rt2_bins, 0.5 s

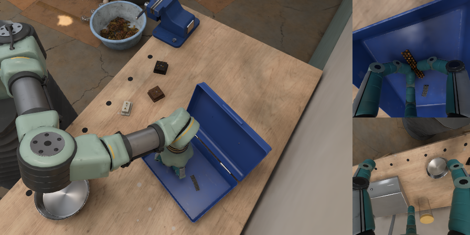R 381 42 328, 0 0 -100, 0 100 0, 142, tips 0 -82 147, 71 41 147, -71 41 147. L 341 557 6, 5 -5 -100, -65 75 -7, 9, tips 0 20 133, 6 -6 133, -7 -6 132. Camera 588 504 824, -44 10 -89, 20 98 1

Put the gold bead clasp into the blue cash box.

0 128 128 128 128 128 128 0 128 128 128 128 128 128 128 128 128 127 129 133 128 128 128 196 128 135 130 141 120 130 115 121 130
